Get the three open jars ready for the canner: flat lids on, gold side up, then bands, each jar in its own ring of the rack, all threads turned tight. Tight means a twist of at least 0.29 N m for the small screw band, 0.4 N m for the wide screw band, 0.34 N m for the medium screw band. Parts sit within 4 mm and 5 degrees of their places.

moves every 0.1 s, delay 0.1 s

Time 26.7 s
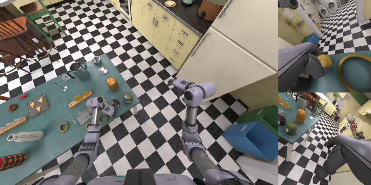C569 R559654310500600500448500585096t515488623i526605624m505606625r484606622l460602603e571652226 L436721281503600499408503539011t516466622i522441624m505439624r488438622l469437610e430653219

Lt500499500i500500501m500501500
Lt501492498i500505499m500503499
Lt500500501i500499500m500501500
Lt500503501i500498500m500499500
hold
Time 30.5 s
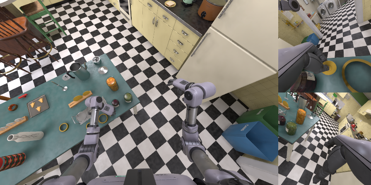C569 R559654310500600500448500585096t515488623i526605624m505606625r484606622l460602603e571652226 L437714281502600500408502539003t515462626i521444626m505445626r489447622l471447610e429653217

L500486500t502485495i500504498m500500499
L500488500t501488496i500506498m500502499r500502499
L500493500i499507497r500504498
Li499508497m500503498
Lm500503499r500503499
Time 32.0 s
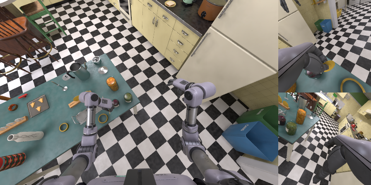C569 R559654310500600500448500585096t515488623i526605624m505606625r484606622l460602603e571652226 L438692284492596474402488484000t515459624i521444625m505445625r489449621l471448610e428653218

L504494517487467511500
L503496517487467511500
L503497518487466511500
L503497519488466511500
L503498519488466512500
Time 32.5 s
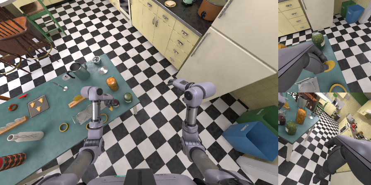C569 R559654310500600500448500585096t515488623i526605624m505606625r484606622l460602603e570652226 L440689292498586448432461438000t515459624i521444625m505445625r489449621l471448610e437652226

L502499519488467512500
L501500517488467511500
L501501517488466511500
L501503515488467511500
L501505513489467510500
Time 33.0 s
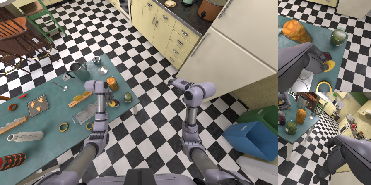C569 R559654310500600500448500585096t515488623i526605624m505606625r484606622l460602603e570652226 L442688301518573435487436424000t515459624i521444625m505445625r489449621l471448610e443649236

L500506510490470510500
L499506507491473509500r500501500
L500504504493481506500
L500503501495487504500
hold
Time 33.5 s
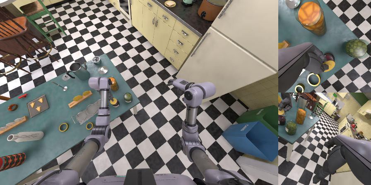C569 R559654310500600500448500585096t515488623i526605624m505606625r484606622l460602603e570652226 L443690306540567437533426442000t515459624i521444625m505445625r489449622l471448610e446646242

L500500500
hold
hold
L500507499502502498500
L500513498503505495500
L499514499
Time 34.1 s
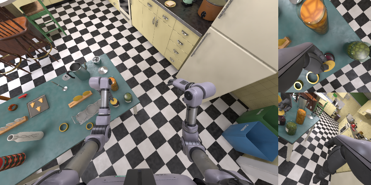C569 R559654311500600500448500585096t515488623i526605624m505606625r484606622l460602603e571652226 L443692306542566438536425444000t515459624i521444625m505445625r489449622l471448610e446646242

L498510502501502498500
L499506503
hold
hold
hold
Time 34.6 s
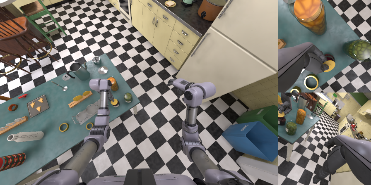C569 R559654310500600500448500585096t515488623i526605624m505606625r484606622l460602603e571652226 L443696306542566438530425441000t515459624i521444625m505445625r489449622l471448610e444646242

Lt500491497i500506498r500502499
Lt500496499i500503499m500501499r500501500
Lt500501500i500499500m500499500r500499500
Ll500499500
Li500499500m500499500r500499500
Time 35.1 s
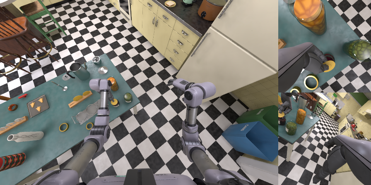C569 R559654310500600500448500585096t515488623i526605624m505606625r484606622l460602603e571652226 L443696306542566438530425441001t515460625i521444625m505444625r489448622l471448610e444646242

L499500501t500501500i500499500m500499500r500499500l500498500
L497500504t500502500i500498500m500497500r500497500l499497500
L495500507t500507500i500495500m500494500r499493500l499493500
L494500508m500496500r499491500l498493500
L495499509i500498500l499494500
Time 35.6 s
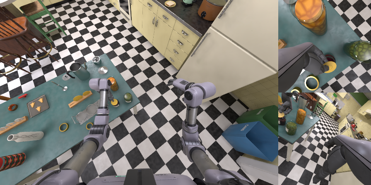C569 R559654310500600500448500585096t515488623i526605624m505606625r484606622l460602603e570652226 L442696308542566438530425441008t515463625i522440626m505441625r488444622l470444610e443645243

L495496509r500497500
L492492509501500501500
L481488506503499503500
L468487502507498506500
L450487501511497509500
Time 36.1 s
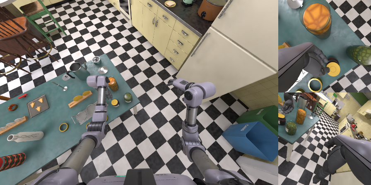C569 R560653311500600500448500585096t515488623i526605624m505606625r484606622l460602603e571652226 L437693312541568439532427440014t515467624i522438626m505439625r488438622l469438610e440643247

L437489501515496512500
L429490502518496514500
L429493502519496515500
L428496502519496516500
L430499502519496516500
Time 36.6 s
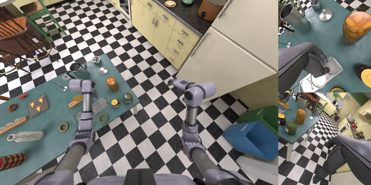C569 R559654310500600500448500585096t515488623i526605624m505606625r484606622l460602603e571652226 L405689314528589463549454426014t515468624i522438626m505439625r488438622l469438610e421646235

L429503502519496516500
L431507502519497515500
L435511501517497513500
L442514499514497511500
L456514498510498508500
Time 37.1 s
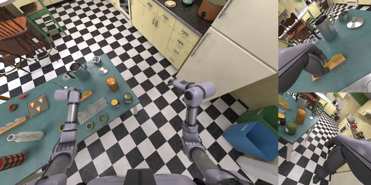C569 R559654310500600500448500585096t515488623i526605624m505606625r484606622l460602603e571652226 L368691317504600495560494421014t515468624i522438626m505439625r488438622l469438610e403643221

L471512499507499506500
L486508499
hold
hold
hold
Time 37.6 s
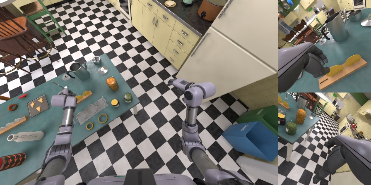C569 R559654310500600500448500585096t515488623i526605624m505606625r484606622l460602603e571652226 L354695317495600505562507422014t515468624i522438626m505439625r488438622l469438610e399641218

hold
hold
L501512501
L501522502
L502524501
L500517500
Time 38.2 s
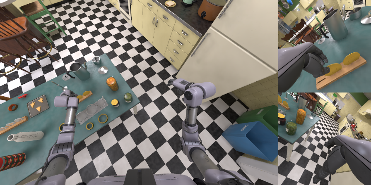C569 R560654310500600500448500585096t515488623i526605624m505606625r484606622l460602603e570652226 L354701317496600505562507422014t515468624i522438626m505439625r488438622l469438610e401642220

L499510500
hold
L500500500
hold
Lt500497500i500502500m500501500r500503499l501503500
Lt500494500i499506500m500504501r501506499l501506500
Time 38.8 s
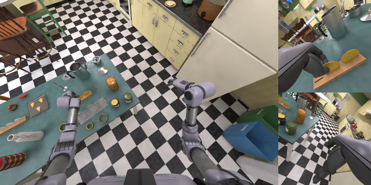C569 R559654310500600500448500585096t515488623i526605624m505606625r484606622l460602603e571652226 L354705317495600505562507422014t515468625i522438626m505439625r488438622l469438610e403643222

L500500500500501500500l501506500
Lt500495500i499506500m500505500r500504500l501506500
Lt500495500i499506500m500506500r500504500l501505500
Lt500498500m500506500r500504500
L500498500t501496499i500503499m500501499r500505500l501503499
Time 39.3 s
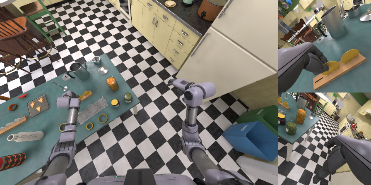C569 R559654310500600500448500585096t515488623i526605624m505606625r484606622l460602603e571652226 L354705317495600506561507421001t515462625i521446626m505445626r489446621l471447610e403643222

L500490500t501491497i500504498r500505500l501503499
L500479500500499499500t502486495i500505497m500501498
L500462500499496496500t501486495i499507497r500502499l500501500
L504450501498493493500m500502499r500502499
L515443505496487487500t501488496i499509497
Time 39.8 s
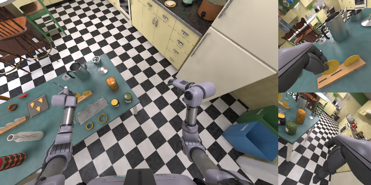C569 R559654310500600500448500585096t515488623i526605624m505606625r484606622l460602603e571652226 L355693317499600505564505424000t515460624i521445626m505446625r489449622l471450609e399641219

L530444509494481481500
L546454516493477477500
L556468522492476476500
L562476526492476477500
L564480529492477478500
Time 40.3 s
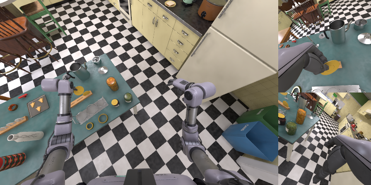C569 R559654310500600500448500585096t515488623i526605624m505606625r484606622l460602603e570652226 L376670324533595500583471452000t515460625i521446626m505446625r489449622l471450609e400638232

L563484528492479480500
L564486529492479481500
L564491529492479482500
L565495528492479483500
L561502525493481485500
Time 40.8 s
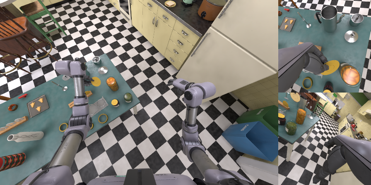C569 R559654311500600500448500585096t515488623i526605624m505606625r484606622l460602603e570652226 L410663339562578507579439491000t515460625i521446626m505446625r489449622l471450609e421634255

L555507522494482486500
L539511515495486489500
L524511509497491493500
L512508504
L504503501500499499500
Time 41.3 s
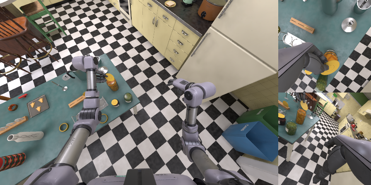C569 R559654310500600500448500585096t515488623i526605624m505606625r484606622l460602603e570652226 L433666347573567517565425516000t515460625i521446626m505446625r489449622l471450609e435630264

hold
hold
hold
L497509499503502499500m500501500
L494518498505503498500
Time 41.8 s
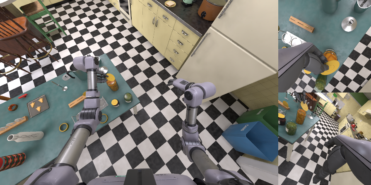C569 R559653311500600500448500585096t515488623i526605624m505606625r484606622l460602603e571652226 L433668348573566518564425514000t515460625i521446626m505446625r489449622l471450609e435630263

L493520497
L494515498502501500500
L494512499
L494511498500500500500
L496506499r500503498
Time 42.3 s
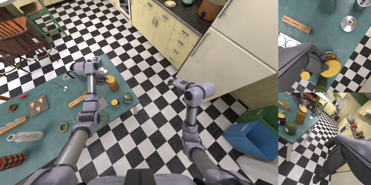C569 R559654310500600500448500585096t515488623i526605624m505606625r484606622l460602603e571652226 L430675347574564519564423510000t515460624i521445626m505445625r489449622l471450609e432633260

L498502500
hold
hold
L504494501
L508488502
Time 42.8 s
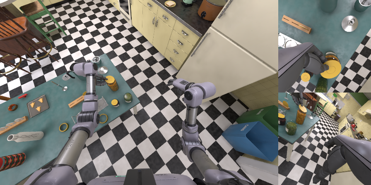C569 R559654310500600500448500585096t515488623i526605624m505606625r484606622l460602603e571652226 L429676346574564519563423510000t515460624i521445626m505445625r489449621l471450609e432633260

L508489503
L504494502
L499502500
L496508499
L495511498
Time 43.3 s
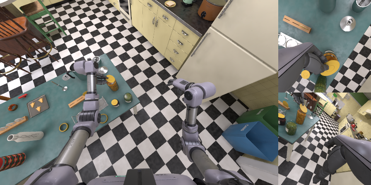C569 R559654310500600500448500585096t515488623i526605624m505606625r484606622l460602603e571652226 L431673347574564518564423510000t515460624i521445626m505446625r489450621l471450609e433632261

L495509498
L497506499
hold
hold
hold
Lt500494498i500505498m500501500r500501500
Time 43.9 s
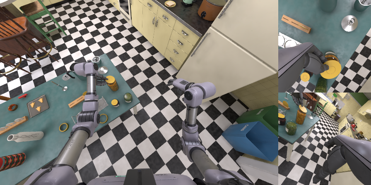C569 R559654310500600500448500585096t515488623i526605624m505606625r484606622l460602603e571652226 L429677347575564519563423510000t515460624i521445626m505445625r489449621l471450609e432632260

Lt500501500i500501500m500501500r500500501
Li500499500m500499500r500499500l500499500
L500500500501500501500
Lt500501500i500499500m500498500r500499499l500498500
L499500500500501500500i500499500m500498500r500498500l500498500
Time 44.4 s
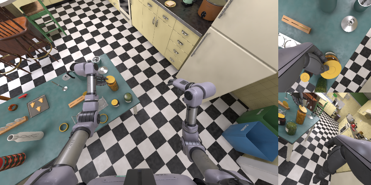C569 R559654310500600500448500585096t515488623i526605624m505606625r484606622l460602603e571652226 L429677347574564519564424509003t515462625i521443626m505444626r489448622l471449609e432633260

L496500499t500505500i500495500m500495500r500495500l499495500
L493499499t500506500i501494499m500494500r499491500l498491500
L492500498500499500500i500496499m500497500l498492500
L492499498t500502500l499494500
L491493498
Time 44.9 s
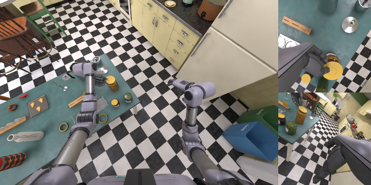C569 R559654310500600500448500585096t515488623i526605624m505606625r484606622l460602603e571652226 L427677346574564519564424509015t515468625i522438626m505438626r488439621l469440609e431633260

L491487498i500501500l500498500
L492484498
L495485498
L497491499
hold
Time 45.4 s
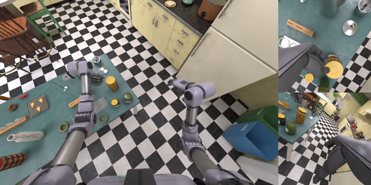C569 R559654310500600500448500585096t515488623i526605624m505606625r484606622l460602603e571652226 L423670345574564519564424510014t515468625i522439625m505439626r488438621l469437609e427632260

hold
L500500500
hold
Lt500505501i501493502m500497501r500501500
Lt500518502i502479503m500486502r501511492l501505498
Lt500533501i503469501m500470502r501522474l504519488
Lt500537498i503469498m500464500r501520458l505525471
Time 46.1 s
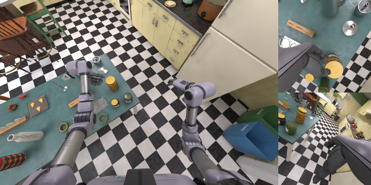C569 R559654310500600500448500585096t515488623i526605624m505606625r484606622l460602603e571652226 L423670345574564519564424510038t515479627i523424628m505429627r489446616l469441607e427632260

Lt500526496i502476496m500470497r500510460l503518457
Lr500500477l500505466
Lr500500490l500499485
Lr500499495l500499496
L500500500500501500500t500495501i500502501m500502500r500499496l500499498
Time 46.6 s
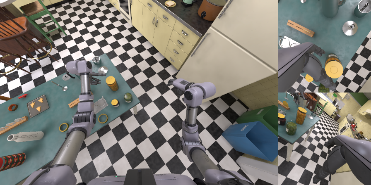C569 R559654310500600500448500585096t515488623i526605624m505606625r484606622l460602603e571652226 L423670345574564519564424510096t515511623i526395625m505394625r489461569l473463562e427632260

L500499500503508501500t500491501i499506501m500506500
L500497499507516503500t500489501i499509501m500509500l500500499
L501495495512525504500t500490500i499509500m500510500
L503494491514530505500t500496500i499509499m500510500
L505494487515532505500t500496500i500503500m500505500
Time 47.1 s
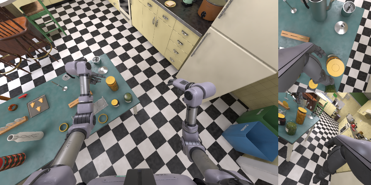C569 R559654310500600500448500585096t515488623i526605624m505606625r484606622l460602603e571652226 L423668343575566507566427483078t515498624i525407626m505405625r489460566l473463560e426633258

L506493485515532505500t500497500i500503500m500505500
L506494483515533506500t500495500m500501500r500500499
L507495482515533506500t500492500i500504500m500503500r500500498l500500498
L509497481515533505500t500499500i500501500r500499500l500500499
L511499480515533505500t500502500r500500501l500500501
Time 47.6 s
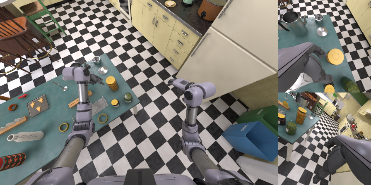C569 R559654310500600500448500585096t515488623i526605624m505606625r484606622l460602603e571652226 L426666333563576482543448426065t515491625i524412626m505411625r489460565l473463558e423641246

L512501479514533505500l500500501
L513502479514533506500
L514505479514534506500
L515508478513534505500
L516511477513534504500
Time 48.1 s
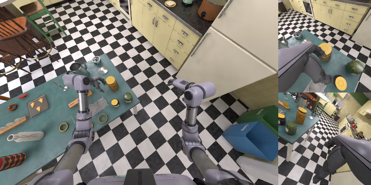C569 R559654310500600500448500585096t515488623i526605624m505606625r484606622l460602603e571652226 L432667323542587473500470405068t515494624i524412626m505412625r489460566l473463560e423645238

L516514477513534504500
L517517478513534504500
L517519479513534504500
L516522480513534504500
L514524481513533504500
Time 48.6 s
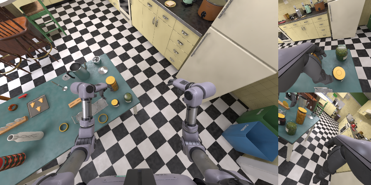C569 R559654310500600500448500585096t515488623i526605624m505606625r484606622l460602603e571652226 L439676311518595476444490418068t515494624i524412626m505412625r489460566l473463560e425650228

L512527482513533504500
L511529484513533504500
L508529488513531504500
L506526492511526503500
L502519496508518502500
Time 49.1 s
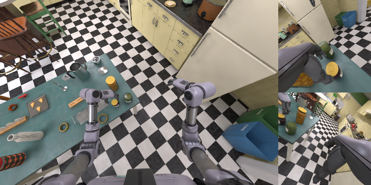C569 R559654310500600500448500585096t515488623i526605624m505606625r484606622l460602603e570652226 L444691304502600494408499460068t515494624i524412626m505412625r489460566l473463560e431652222

L501513498505512501500
L500506499
L500502500
hold
hold
L500507501500500501500t500499500i500501500m500502500
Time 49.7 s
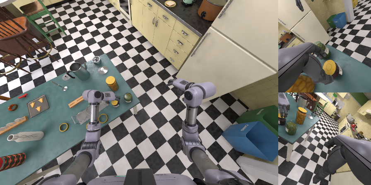C569 R559654310500600500448500585096t515488623i526605624m505606625r484606622l460602603e571652226 L445695303500600500404500474068t515494624i524412626m505412625r489460566l473463560e432653222

L500513501i500499500m500501500
L500514500t500495500i500502500m500502500r500500499l500500499
L499510500t500499500i500501500r500500499l500499500
L499505500i500499500r500499500l500500501
Lt500496500i500502500m500503500r500500499l500500499
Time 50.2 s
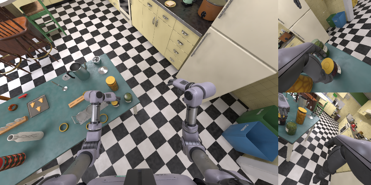C569 R559654310500600500448500585096t515488623i526605624m505606625r484606622l460602603e571652226 L444700304499600500404499474063t515491625i524413626m505413625r489460566l473462559e433653222

Lt500499500i500501500m500501500r500500501l500501500
L500500500t500499500i500501500m500501500
Lt500499500i500501500m500502500l500500501
Lt500496500i500504500m500505500
Li499508500m500505500
L500500500500501500500t500496500i500504500m500505500
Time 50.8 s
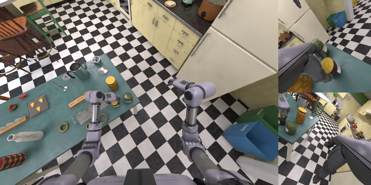C569 R559654310500600500448500585096t515488623i526605624m505606625r484606622l460602603e571652226 L444701304499600500404499474056t515488625i524416626m505418625r489460566l473463560e433653222

Lt500496500i500505500m500499500
Lt500498500i500501500m500501500r500500499l500500499
Lt500495499i500502499m500503499r500500497l500500498
Ll500500497
Lt501494500i500504500r500500497
